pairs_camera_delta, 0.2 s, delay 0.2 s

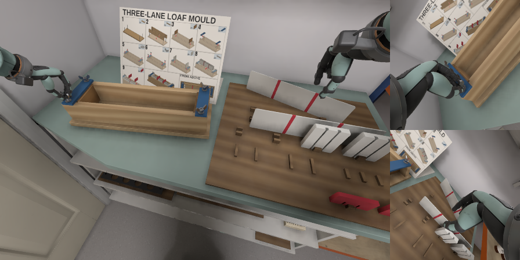R 260 -90 362, 0 65 76, 18 -75 64, 18, tips 13 18 105, 13 61 105, 6 36 62. L -404 -109 544, 0 65 76, -27 73 -63, 4, tips 13 -30 104, 21 -45 105, 5 -47 105. Base. Head 0 40. Camera 469, 0 -65 -76

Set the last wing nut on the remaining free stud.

R: position x=+0 y=+0 z=+0 grip=+1 thumb thumb_x=+0 thumb_y=+0 thumb_z=+0 index index_x=+0 index_y=+0 index_z=+0 middle middle_x=+0 middle_y=+0 middle_z=+0 | L: position x=+0 y=+2 z=+2 grip=-4 thumb thumb_x=+0 thumb_y=-16 thumb_z=-6 index index_x=-2 index_y=+7 index_z=-3 middle middle_x=-1 middle_y=+12 middle_z=-7 | base forward=+0 left=+0 turn_left=+0.0 | head pan=-0.1 tilt=+0.0
